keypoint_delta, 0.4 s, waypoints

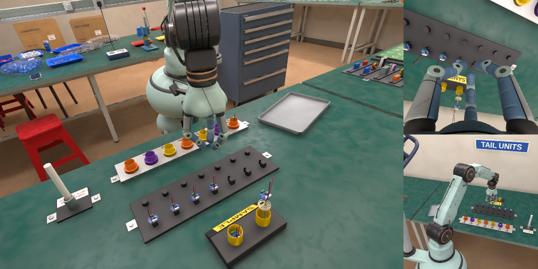R -11 316 420, 1 100 0, 94 -1 33, 15, tips 0 -15 146, 14 8 147, -13 8 147. Base. Camera 439, -5 57 82, 100 9 0

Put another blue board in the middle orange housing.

R508495440494500496502501500t500500500i500500500m499500500 B500500500
